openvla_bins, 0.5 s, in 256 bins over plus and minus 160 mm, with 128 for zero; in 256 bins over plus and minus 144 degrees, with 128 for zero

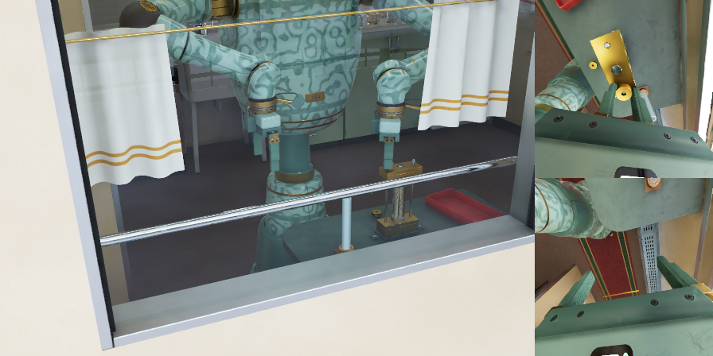R -3 -50 1460, 6 91 40, 34 36 -87, 110. L 301 -41 1483, 4 92 40, -20 40 -89, 26. Base. Camera 778, -4 -92 -40

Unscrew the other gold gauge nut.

128 128 128 128 128 128 255 128 128 128 128 129 128 84 128 128 128
